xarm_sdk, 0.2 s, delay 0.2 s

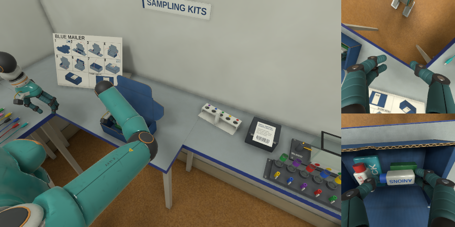R 514 23 42, 16 0 -99, 1 100 0, 76, tips 0 -49 145, 12 44 147, -12 44 147. L 348 275 157, 9 -11 -99, -47 87 -14, 50, tips 0 34 145, 12 -33 146, -12 -33 146. Base. Camera 116 -471 724, 60 35 -72, 49 -87 -1
right.set_servo_cartesian([514.3, 23.2, 42.1, 179.8, 9.3, 179.6])
right.set_gripper_position(516)
right.move_thumb(0.0, -49.4, 145.4)
right.move_index(11.5, 44.0, 146.9)
right.move_middle(-11.5, 44.4, 147.0)
left.set_servo_cartesian([348.1, 275.5, 157.4, -172.2, 1.3, -151.2])
left.set_gripper_position(334)
left.move_thumb(0.0, 34.1, 145.1)
left.move_index(11.5, -32.6, 146.4)
left.move_middle(-11.5, -32.5, 146.4)
base.move(0.0, 0.0, 0.0)

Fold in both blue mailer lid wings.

right.set_servo_cartesian([514.3, 23.2, 46.3, 179.8, 9.3, 179.6])
right.set_gripper_position(526)
right.move_thumb(0.0, -48.2, 145.4)
right.move_index(11.5, 47.4, 146.9)
right.move_middle(-11.5, 47.0, 146.9)
left.set_gripper_position(337)
left.move_thumb(0.0, 33.6, 145.2)
left.move_index(11.5, -32.2, 146.4)
base.move(0.1, -0.1, 0.0)
